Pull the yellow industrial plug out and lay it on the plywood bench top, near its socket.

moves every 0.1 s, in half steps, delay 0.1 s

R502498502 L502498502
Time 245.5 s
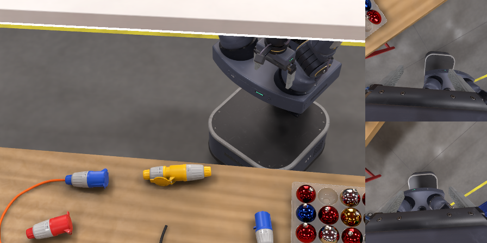C552 R492819592500600500427500568110e498792663 L549825537500600500427500568110e611793577

B503499503
B512496509
L498500500 B524492518
R494502499 B535489527
B544486534
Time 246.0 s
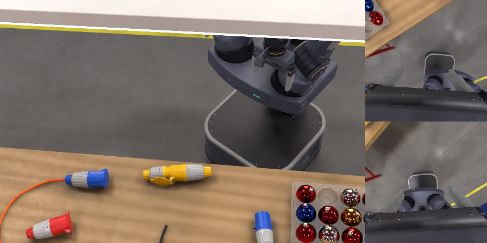C552 R486818583500600500423500564110e488792654 L547825531500600500423500564110e605793574

B551484539
B556483543
B560482547
B561482547
B558483545
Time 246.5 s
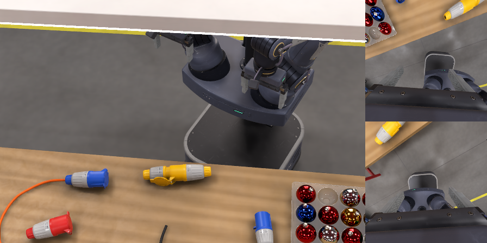C552 R471819556500600500415500552110e466792630 L539825513500600500415500552110e592793566

B554484542
B547485537
B540487531
B530490523
B518494514
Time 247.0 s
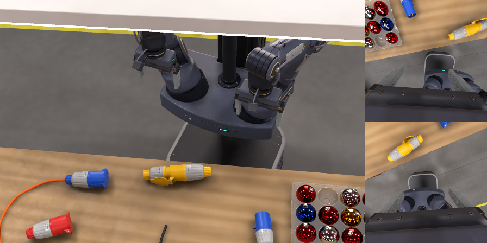C552 R461819529500600500408500540110e445792599 L535825496500600500408500540110e580793556

hold
hold
R500500502498498500460 L500500502500502500460 B500500500
R492512487494484497460 L481510495499510504460
R482526473490468497460 L461524488499518508460
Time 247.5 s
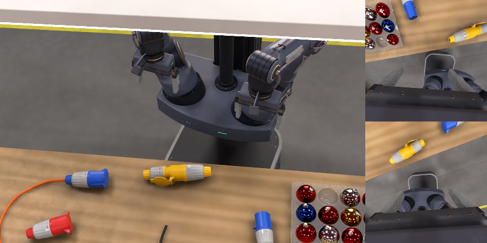C552 R461819525500600499407501536110e441792594 L534825494499600500408499540110e578793553

R477538468487452494460 L447532488498526512500
R475544462483440493469 L435538488497532518468
R474548458481436491500 L429542485497536518500
R476548458481438491500 L431542486497536518500
R478550458479438493500 L431542490497536518500
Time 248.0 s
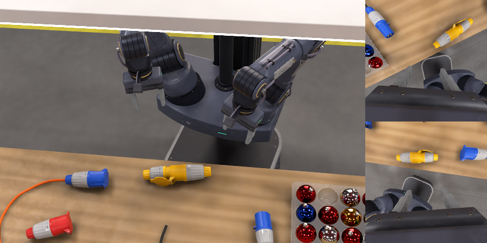C552 R454831514511599488402509485066e437793596 L518836489486599501424489564068e574794549

R482552459479436493500 L433544490497536518500
R486552459479436491500 L433544490497534518500
R490554460481436491500 L432546492497534518500
R494556463481436493500 L434546496497536518500
R499556465479438493500 L438546497497534518500
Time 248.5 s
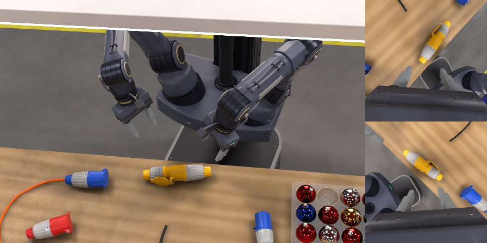C552 R450846502529594482430508430058e431796592 L498849486471596506453480586068e569795541

R507558469479438493500 L437548501497534518500
R512558472481438493500 L437548503497536518500
R522556477481440493500 L441548503498534516500
R525548484483446493500 L451544505498530514500
R528538492487454494500 L460538508498524512500
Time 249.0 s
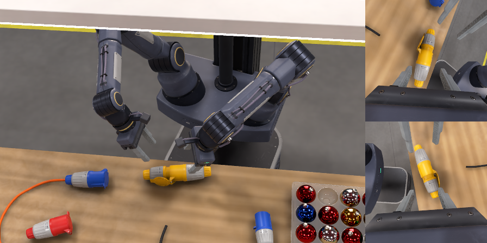C552 R453862494545588487480495402058e424803581 L481862486461591516486477596068e563799530

R523528495489466494500 L470528510499518510500
R514514498494482497500 L485514506499510506500
hold
hold
L502498502
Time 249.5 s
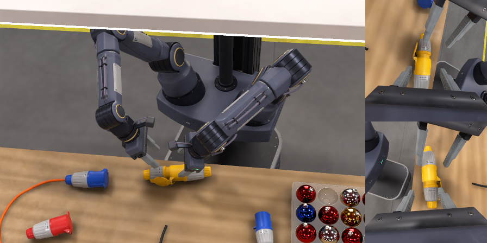C552 R457867493550586492501490401058e422807575 L476868487457588520499477597068e560802525

R500498502
hold
L502498502
R501496504
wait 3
R508504501 L493510503
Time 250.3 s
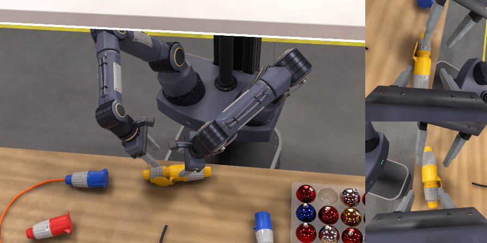C552 R457867493550586492501490401058e422806576 L476868487457588520499477597068e560802525

R514510502 L487526504
R512518502 L490540502
R510524503 L494548501
R506524503 L496544501
R502518502 L500532502
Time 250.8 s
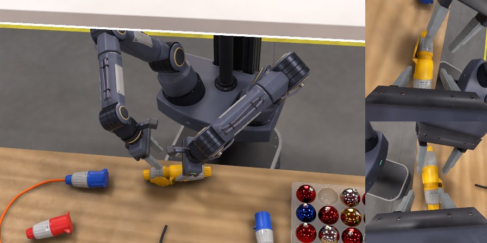C552 R460871493550586492501490401058e422807575 L474876487457588520499477597068e559804522

L502514502
hold
hold
L500500500500498500472
R502500500
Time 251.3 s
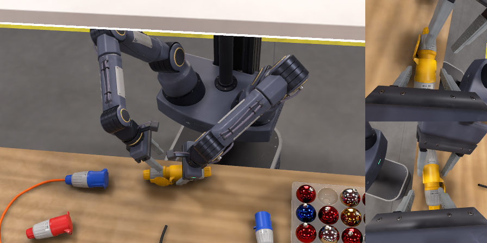C552 R460873493550586492501490401058e421807575 L473880487457588520499477597068e558804521

hold
hold
hold
hold
R500504500 L502498502496502499500
R501514496 L502500502494502501500
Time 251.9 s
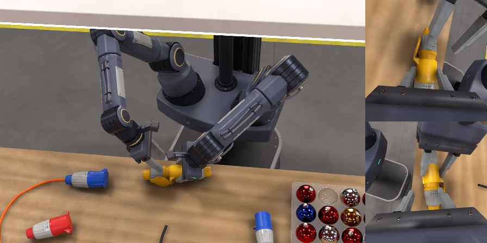C552 R460874493550586492501490401058e421807574 L473880487457588520498478597049e558804521

R500518490 L502500502490500500500
R500516486 L502502502486500500500
R502518484 L500504500484500500500
R505522483 L500506500484500500500
R510522485502504500500 L500508500488500500500
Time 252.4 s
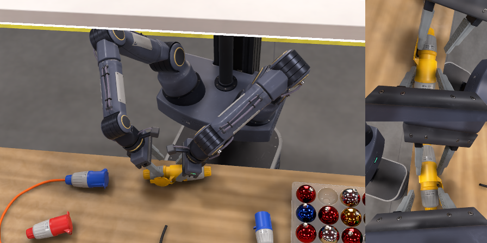C552 R460879490550586492501490401058e421810569 L473880488457590510499489599049e559802525

R516514490510512501500 L502510500494500499500
R519506493518518501500
R521500493525522498500
R519498495527522496500
R517496494529522496500
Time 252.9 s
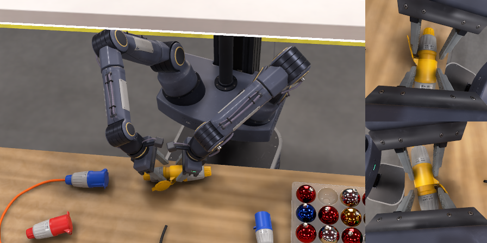C552 R464880487550586497487505401057e424812564 L473880487457590506498492600049e559801526

R513498496523516497500
R509500497510508498500
hold
R504502499
hold
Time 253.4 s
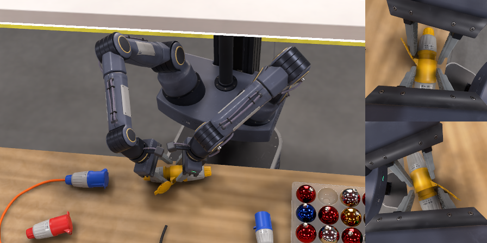C552 R465880487552586503478517404057e425813561 L473880487457590506498492600049e559801526

R504502499500500500481
hold
hold
hold
hold
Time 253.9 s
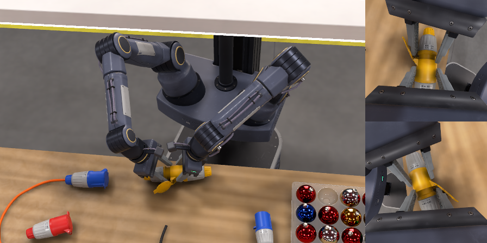C552 R465880486552586503477517404048e426813561 L474880487457590506499493600049e560801526

hold
R504504501 L500510502
R496508499 L504512503
R486510498500502500490 L510512503
R474512498 L516512502
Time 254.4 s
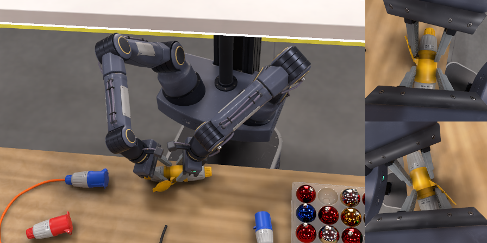C552 R465880486552585503478517404046e425814560 L474881487457590506499493600049e560801526

R460512498 L524514504
R448512498 L530514503
R436512498 L536514503
R428514497 L540514502
R430514497 L544514503
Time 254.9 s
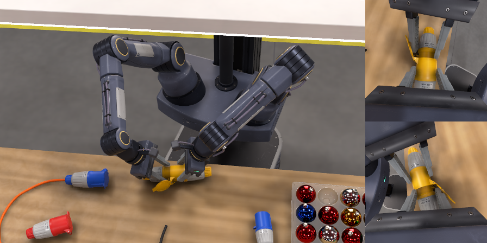C552 R463879486557582504480519404045e423816560 L475880487452588505499494600050e562801527

R433514500 L544516503
R463512503 L526514502
hold
R494512501
L506514503
